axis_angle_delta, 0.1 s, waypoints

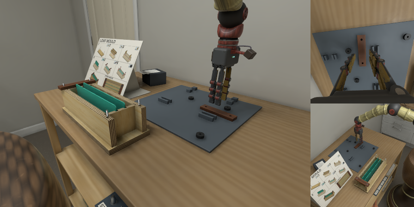R 768 91 80, 0 1 -100, -100 2 0, 48. Base. Camera 183 -218 325, 59 70 -40, 76 -65 -1

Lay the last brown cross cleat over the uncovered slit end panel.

position: 0.1 0.2 -3.0
